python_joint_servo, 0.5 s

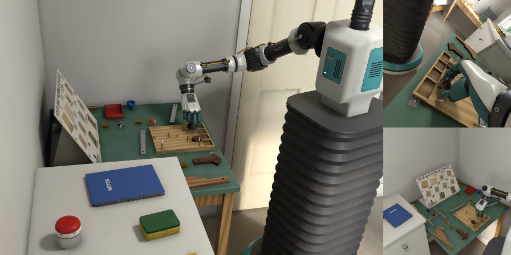R joints 3 55 81 93 -86 -89, 343 -463 49, 0 1 -100, 19 98 1, 25, tips 15 26 125, 23 66 126, 6 64 126, -10 42 59, -22 40 54. Torso joints 391. Base. Camera 1210 987 978, -45 -75 -49, -87 48 6
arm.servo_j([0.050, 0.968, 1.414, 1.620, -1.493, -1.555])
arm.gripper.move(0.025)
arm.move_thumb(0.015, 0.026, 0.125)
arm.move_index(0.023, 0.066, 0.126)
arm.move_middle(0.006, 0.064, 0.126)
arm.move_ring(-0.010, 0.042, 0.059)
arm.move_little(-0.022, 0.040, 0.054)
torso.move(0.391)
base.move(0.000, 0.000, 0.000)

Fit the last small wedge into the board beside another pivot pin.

arm.servo_j([0.055, 0.944, 1.392, 1.599, -1.488, -1.579])
arm.gripper.move(0.010)
arm.move_thumb(0.015, 0.032, 0.124)
arm.move_index(0.024, 0.064, 0.125)
arm.move_middle(0.006, 0.060, 0.124)
arm.move_ring(-0.010, 0.041, 0.059)
arm.move_little(-0.021, 0.040, 0.054)
